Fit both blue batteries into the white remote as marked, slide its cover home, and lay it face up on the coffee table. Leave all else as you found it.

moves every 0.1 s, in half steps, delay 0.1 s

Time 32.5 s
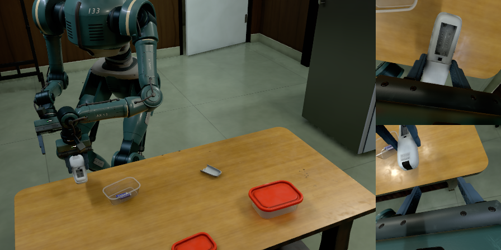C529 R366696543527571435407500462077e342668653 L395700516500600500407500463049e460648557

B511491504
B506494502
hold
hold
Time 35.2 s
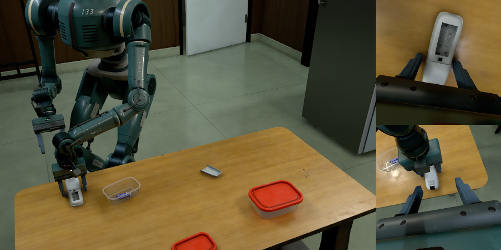C529 R371689532527571435407500462069e338668639 L390722511500600501408500462066e448651557

R500502500472428563500e470496493 L500466500500498500500
R500500500467418577500 L506442498499488498500
R500498500467418577500 L514424499500474497500
R500498500469418575500 L529414496502456499500
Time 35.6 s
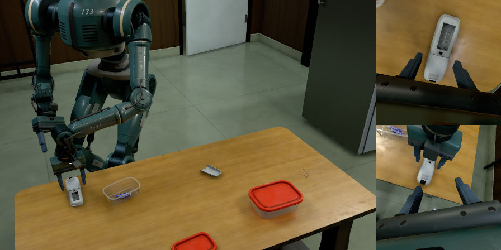C529 R371689532527571434447454429069e330667637 L391712511500600500410500456066e450650556

R500500500467416577500e411464456 L541412495500440500460
R500502500467418574500 L558432492499430498460
R498502501469418575500 L579454489499424498460
R501500502469418575500e437450452 L595478487502422499461
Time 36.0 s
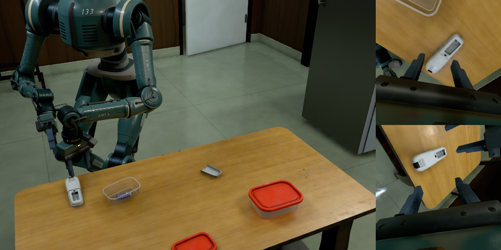C529 R371689532527570434530429436069e312659628 L401695510500600500440500420052e459649556

R500498500469416575500 L602494487502420499500
R500500500469416575500 L601504485499420498500e548510534
R500500500469418575500 L595508487499420498500e538512534
R500500500469418575500 L579510489500420497500
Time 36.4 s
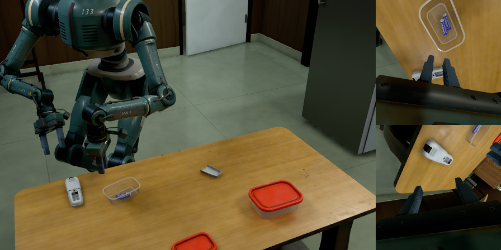C529 R371689532527571435590458492069e299648617 L423694506500600500497500400017e471650562

R502500499467416577500e474436447 L560512491500422497500
R500500500469418575500 L538512494499442498500
R498500501469418575500 L520508497500462500500
R501500502469416575500e495430449 L509504498500480500500
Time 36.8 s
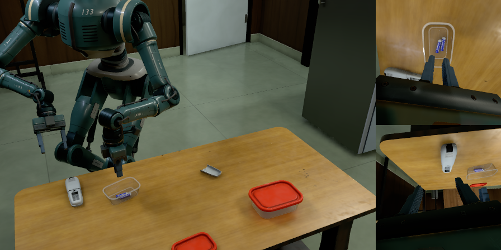C529 R371689532527571434582519554069e293635606 L435696505501600500546500411017e475653568

R502500499467418574500
R502500499469418575500e510422446
R500502500469418575500
R502502499467418577500 L500500500
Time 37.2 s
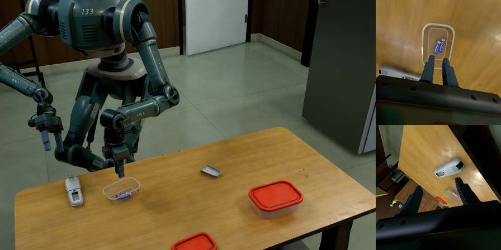C529 R371689532527571435512565575069e294619595 L436696505501600500551500414017e474653569

R504508499467418577500
R514520492469418575500e543462461
R522536486469418575500e544506475
R531548482469418575500e545534484
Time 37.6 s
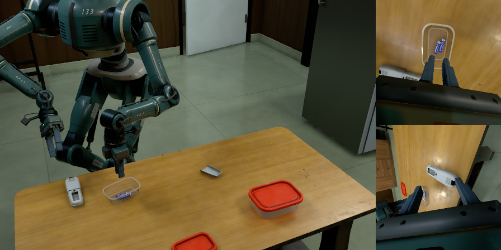C529 R373692531527571435433563540069e301606585 L436697505501600500551500414017e474653568

R537556480467418577500e547548490
R539556482466418575500e545554497
R535552484469424570500e541552502
R527540485480452544500e530546507
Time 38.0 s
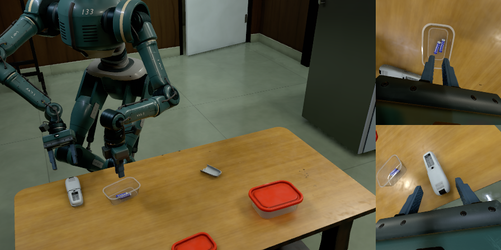C529 R381704527527570434404515476069e311616583 L436696505501600500551500414017e474653568

R518528491e519534509
R508512497
R504502499500500500500
R499500498
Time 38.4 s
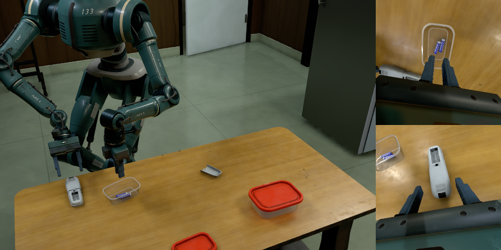C529 R384709525527570434408501462069e316623584 L436696505501600500551500414017e474653568

hold
hold
hold
R502506499
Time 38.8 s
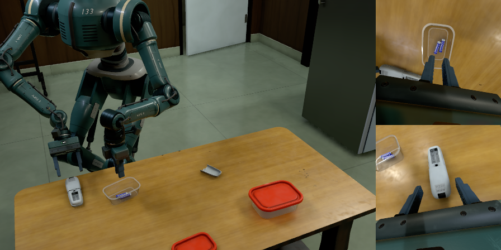C529 R384709525527570434408500462069e316623584 L436696505501600500551500414017e474653568

R502512496
R503522490
R503532488
R504534489
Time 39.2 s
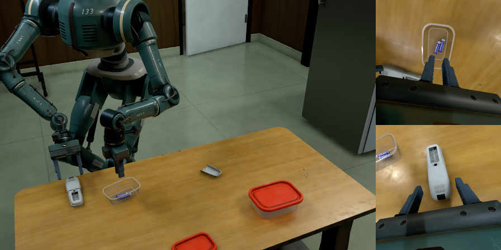C529 R384713523527570434407500462069e318625584 L436696505501600500551500414017e474653568

R504530489
R501522492
R501514494500500500470
hold
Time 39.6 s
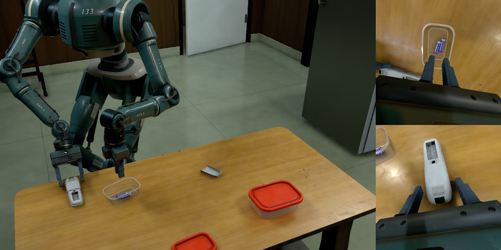C529 R385719521527570434408500462069e322630585 L436696505501600500551500414017e474653568

hold
R501500502
hold
hold
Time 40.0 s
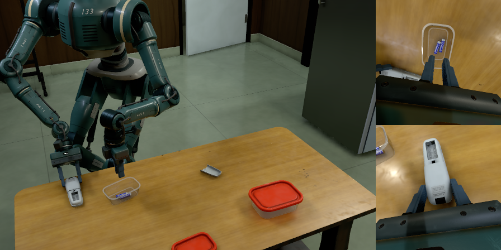C529 R385719521527570434408500462050e323630586 L436696505501600500551500414017e474653568

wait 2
L503504500500520500535
L503510500500542500500
L503514498500564500500
L503518498501582502500
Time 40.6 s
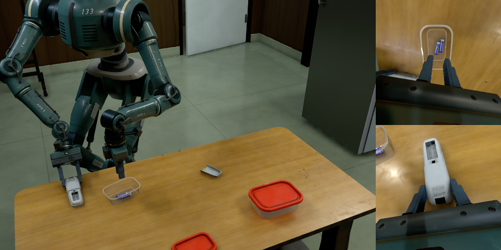C529 R385719521527570434408500462049e323630586 L436698505501600500537500407027e476652568

L506518498501590502500
L506520498501592502500
L504520499500592503500
L504518499500588503500
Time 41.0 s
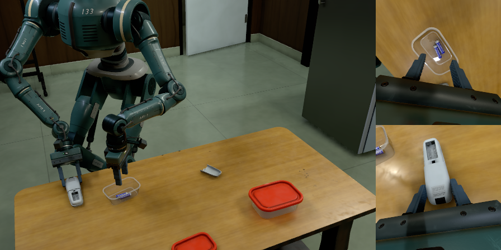C529 R385719521527570434408500462049e323630586 L437702504501600500472501404052e481647565

L504514499500572500500
L503510498500552500500
L502506499500528500500
hold
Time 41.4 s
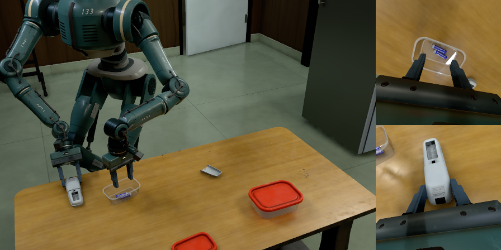C529 R385719521527570434408500462049e323630586 L438705504500600500426500432052e484644563

hold
hold
L500502500
L500508500
L500516500
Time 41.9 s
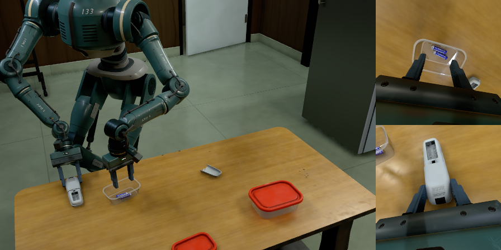C529 R385719521527570434408500462049e323630586 L438705504500600500424500435052e484643563

L502522499
L500524497
L500526497
L499528498498498501500e489514506
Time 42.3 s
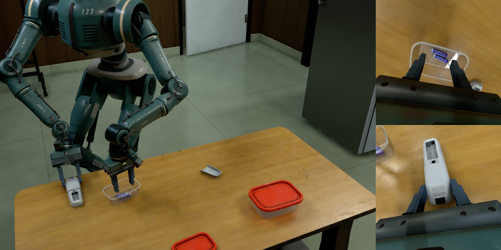C529 R385719521527570434408500462049e323630586 L438710503500600500424500435052e483645563

L500530500e488514507
L502530499500500500500
L500530500
L500526500
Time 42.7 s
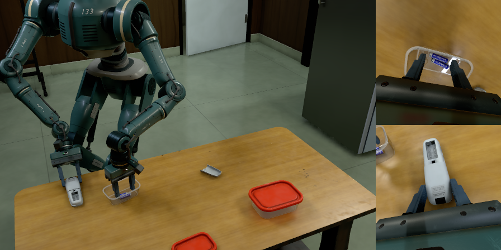C529 R385719521527570434408500462049e323630586 L438717503500600500424500435052e480647564

L500518500
L500508500
L500502500
hold
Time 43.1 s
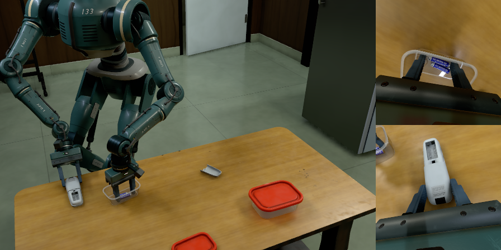C529 R385719521527570434408500462049e323630586 L438720503500600500424500435052e479648565

L500500500500500500495
hold
L500500500500500500495
L500500500500500500495
L500500500500500500495
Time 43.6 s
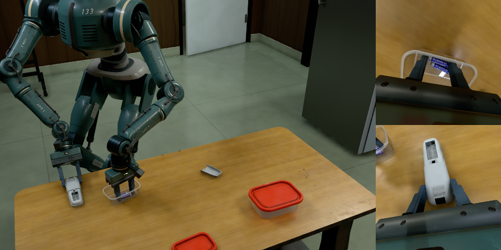C529 R385719521527570434408500462049e323630586 L439720503500600500424500435045e479648565

hold
L500500500500500500495
L500500500500500500504
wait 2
L500490500
L500476500
L500458500
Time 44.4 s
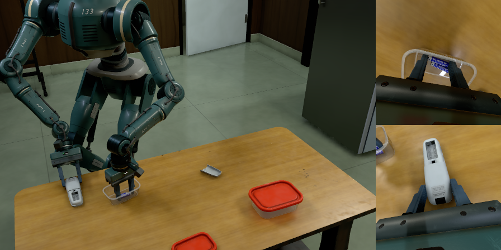C529 R385719521527570434408500462049e323630586 L438719503500600500424500435044e479648565

L499444498500498500500
L492438499500488500500
L480442500502476499500
L455458496502454499500
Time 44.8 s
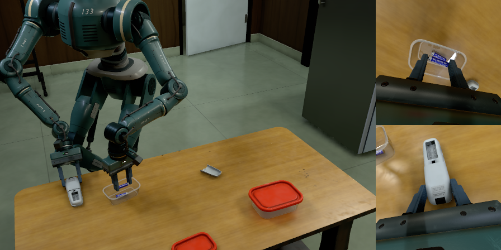C529 R385719521527570434408500462049e323630586 L437707503500600499428500430044e482645564

L429476495500436500500
L411488494500434500500
L400492492500440500500
L391496491500442500500
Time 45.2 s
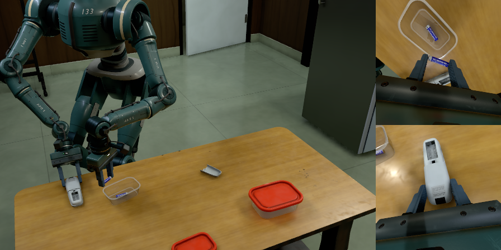C529 R385719521527570434408500462049e323630586 L421702502500600500466500406044e471649561

L391504491499440498500
L402518492499436498500
L414528494498434501500
L434532494498442501500
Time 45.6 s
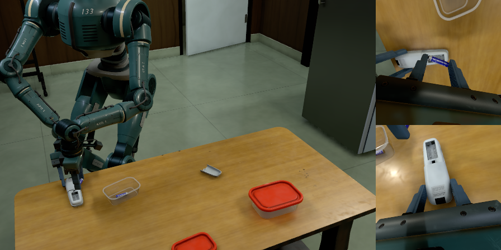C529 R385719521527570434408500462049e323630586 L398704501500600501513500401044e450651557

L458530496500454500500
L482518499500474500500
L494506499
hold
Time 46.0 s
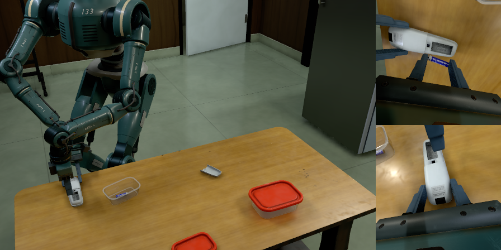C529 R385719521527570434408500462049e323630586 L390709500500600501540500408044e438651558

L500500500
hold
L505504504500496500500
L509508506501492502500
L516514508503486500500
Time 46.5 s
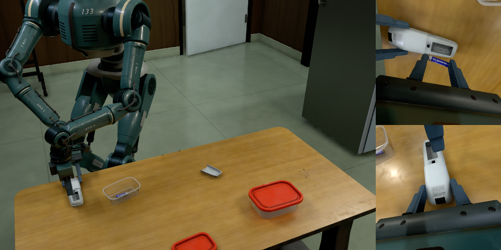C529 R385719521527570434408500462049e323630586 L390710501500600500541500409044e438651558

L521518512504482502500
L520520510503484500500
L514518505501488502500
L506516501
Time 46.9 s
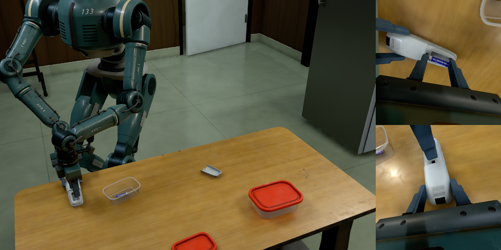C529 R385719521527570434408500462049e323630586 L394714503499600503552503415044e441653561

L503516498500498500510
L502510499500500500507
L500502500500500500500
hold
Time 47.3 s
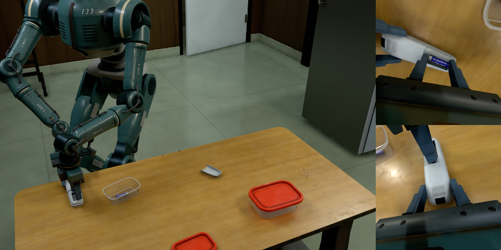C529 R385719521527570434408500462049e323630586 L395716503498600503553503415044e441654561

hold
hold
hold
hold
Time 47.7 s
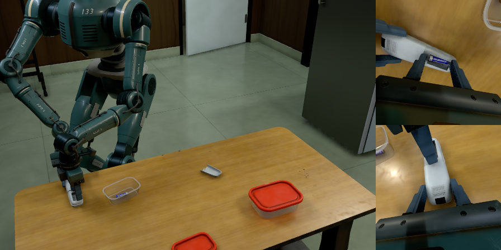C529 R385719521527570434408500462049e323630586 L395716503498600503553503416051e441654561

L500498500
L500488500500504500500
L500478500499512498495
L498482504498532497500
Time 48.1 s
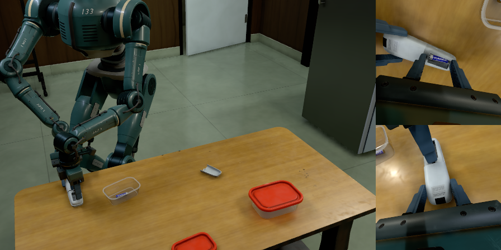C529 R385719521527570434408500462049e323630586 L395714502498600503551503414051e441654561

L498490507498554497495
L498498507498570494500
L498500507498576494500
L496500508496578495495
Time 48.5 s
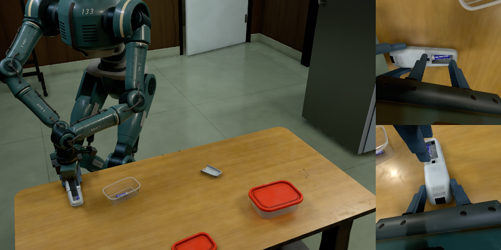C529 R385719521527570434408500462049e323630586 L395713504503600500510500401046e443653560

L496500508496576495500
L495500506496576495495
L495500506495578494500
L496500508495578494495
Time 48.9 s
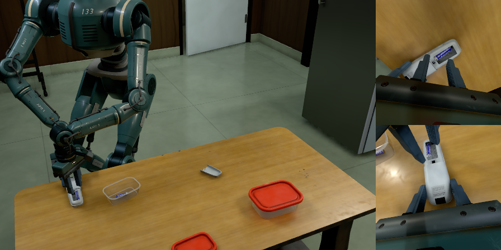C529 R385719521527570434408500462049e323630586 L394712505506600494453498412036e447651558

L495500506496574495500
L495500506499566496495
L496500505499554496500
L497500502498538497495
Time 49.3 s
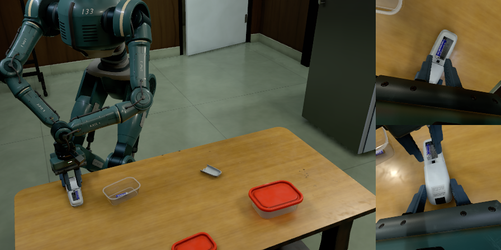C529 R385719521527570434408500462049e323630586 L392712507506599489414499448026e451650556

L498500501499522498500
L498500501500510500495
hold
L500498500500500500495
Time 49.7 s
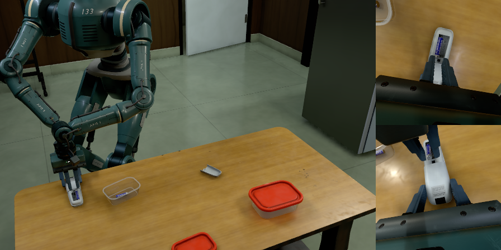C529 R385719521527570434408500462049e323630586 L392712507505599487408500462016e452649555

hold
L500500500500500500497
hold
L500500500500500500497
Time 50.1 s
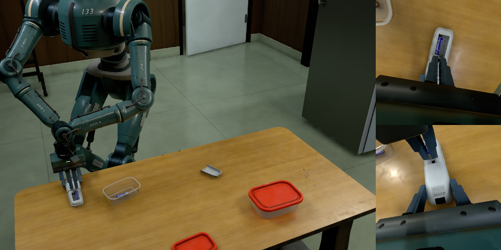C529 R385719521527570434408500462049e323630586 L392712507505599487408500462005e452649555

L500502500
L500510497
L501514494
L502512493
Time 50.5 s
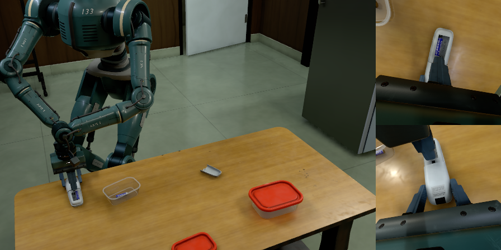C529 R385719521527570434408500462049e323630586 L392714507505599487408500462000e452649555

L502510493500498500500
L504512492
L506514491
L506512491
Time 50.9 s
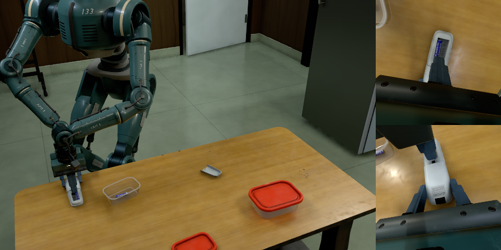C529 R385719521527570434408500462049e323630586 L393716505505599487408500461000e451649555

L504508492
L503508490
L504510489
hold
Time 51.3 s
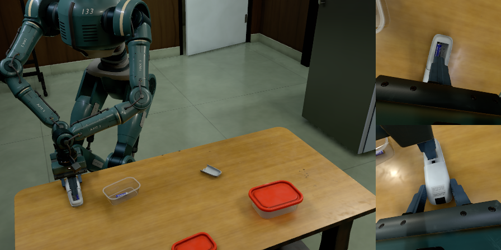C529 R385719521527570434407500462049e323630586 L393717503505599488408500461000e450649555

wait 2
L505506496
L503500498
L504492499
L500480503
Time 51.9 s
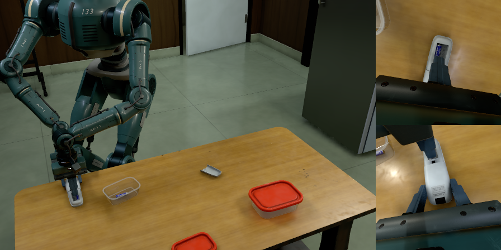C529 R385719521527570434407500462049e323630586 L394716503505599488408500461000e450648554

L498472504
L500476503
L498484501
L498492501
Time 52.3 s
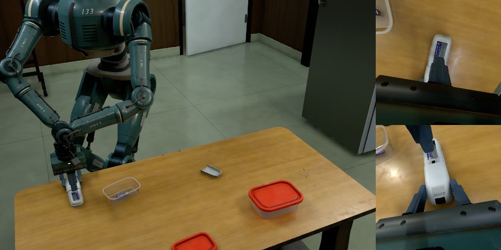C529 R385719521527570434408500462049e323630586 L393712504505599487408500461000e452648554

hold
hold
L513486501501488502517
L528472501501470502500
